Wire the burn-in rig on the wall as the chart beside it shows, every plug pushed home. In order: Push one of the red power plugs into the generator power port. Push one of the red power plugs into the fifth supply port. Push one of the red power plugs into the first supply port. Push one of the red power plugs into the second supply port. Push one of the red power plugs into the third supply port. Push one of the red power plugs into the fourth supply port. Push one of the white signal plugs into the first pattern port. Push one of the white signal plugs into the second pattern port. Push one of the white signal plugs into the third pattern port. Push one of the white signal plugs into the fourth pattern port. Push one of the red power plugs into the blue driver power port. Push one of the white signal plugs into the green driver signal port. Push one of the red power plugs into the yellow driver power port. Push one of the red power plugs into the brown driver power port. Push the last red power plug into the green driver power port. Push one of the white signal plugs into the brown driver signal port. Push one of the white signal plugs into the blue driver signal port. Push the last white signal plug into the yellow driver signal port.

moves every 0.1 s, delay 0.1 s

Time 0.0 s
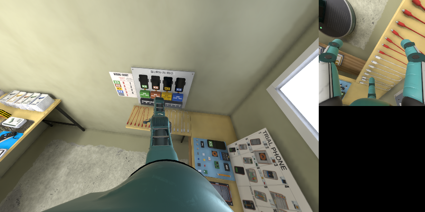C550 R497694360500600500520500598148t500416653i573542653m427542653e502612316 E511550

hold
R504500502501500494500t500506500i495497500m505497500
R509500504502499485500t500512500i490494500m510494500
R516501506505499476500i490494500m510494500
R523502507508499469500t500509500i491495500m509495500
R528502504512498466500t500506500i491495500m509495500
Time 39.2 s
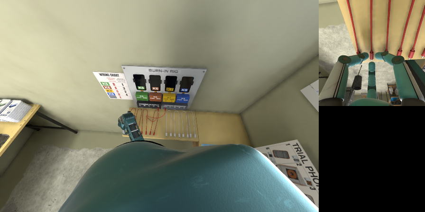C557 R438707328497599484577492436020t500482653i516509653m484509652e483644267 E470557

R499504499
R499504498
hold
hold
R501502500
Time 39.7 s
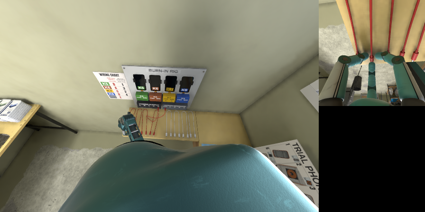C557 R437709328497599484577492437020t500482653i516509653m484509652e483644268 E470557

hold
hold
Rt500502500i498499500m499500500
R501502500499500500500t500505500i495497500
Rt500505500
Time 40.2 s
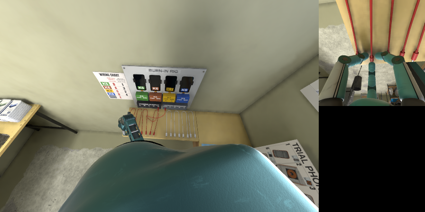C557 R437709327497599484577492437020t500482653i516509653m484509652e483644267 E470557

Rt500505500i495497500
Rt500502499i498499499m502499500
Rt500504498i495497497m506497498
R500501500t500505496i493496495m508496496
R500498500t500507496i491495495m509495496
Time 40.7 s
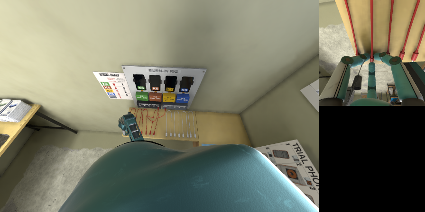C557 R438709327496599483577492437015t500486653i512507653m484509652e483644268 E470557

R500493500
R500487500t500508496i491495494
R500482500500498499500i489494494m507496497
R501479501502491495500t500509496i489493493m507495496
R501477504504483491500m508495496
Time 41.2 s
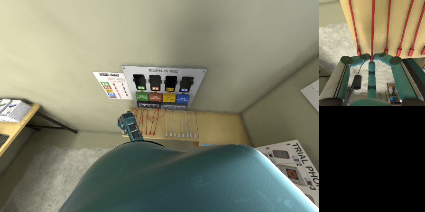C557 R438704327497599483578491438010t500487652i511506652m487507651e483644267 E470557

R503474506506474488500
R504472508507467486500
R506474511507465486500t500510495i488492493m509495495
R507479511506465486500t500512494i486491492m510494494
R509486512505465484500t500510495i488492493m508495495
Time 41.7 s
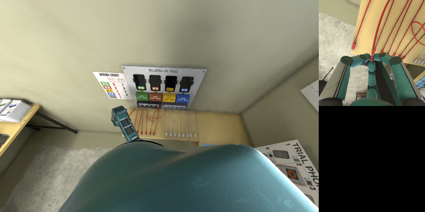C557 R441690331524597501595477481010t500487652i511506651m487507651e478642272 E470557

R509491512505465484500t500509495i489493493
R509495512505465483500i489492493
R509498513504465482500i489492493
R510500512503466481500i489492494m507495496
R511501512503467480500i490492494m507495496
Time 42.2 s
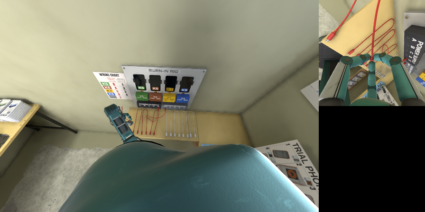C557 R446685339542585533576448538010t500487651i511506651m488507651e474640275 E470557

R511502512502467479500i490492494m507495496
R511502512501467479500i489492493m507495496
R511502513499467480500i489492493m507495496
R511502514498467480500i490491493m507495496
R511502515496467480500i490491493m507495496
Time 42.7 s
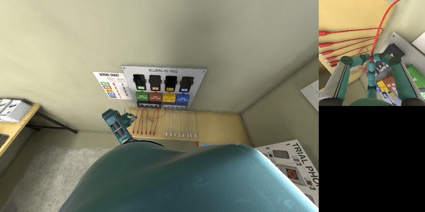C557 R453685347541567562516428568010t500487651i511506652m488507651e474641272 E470557

R511503516495466481500t500510495i489491492m508494495
R511503517493466482500i489491493m508494495
R511503517492467482500i489491493m508494495
R510503518493469483500t500511495i488490492m510493494
R509503517494471483500t500510495i489490493m508494495
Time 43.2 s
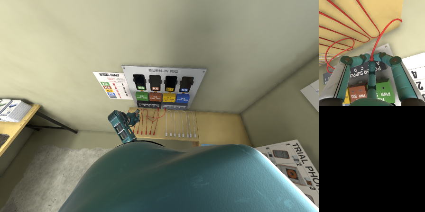C557 R458687356519564574448442563010t500487651i511506651m488507651e477642271 E470557

R506503515496477485500t500511495i488489492m510493494
R504502512498483488500t500513493i486488490m512492492
R502501507499491493500t500511494i488489491m510493494
Rt500509496i491491494m507495496
Ri491491494m507495496
